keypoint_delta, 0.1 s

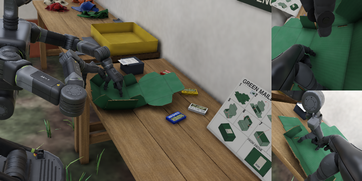R -155 733 1375, 17 97 17, 70 -24 67, 96, tips 15 -13 123, 21 105 124, 4 102 125, -12 100 123, -28 97 106. L -50 837 1469, 1 100 -2, -82 2 57, 70, tips 15 13 122, 15 -100 125, 6 -43 74, -10 -40 66, -22 -39 60. Base. Camera 851, 4 49 87, 100 -9 0

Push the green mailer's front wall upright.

R500500500501501501501501501t500501500i500500500m500503501r500507498l499508496 L498515501509499494484502510t498495501i503509502m500500500r500500500l500500500 B500500500
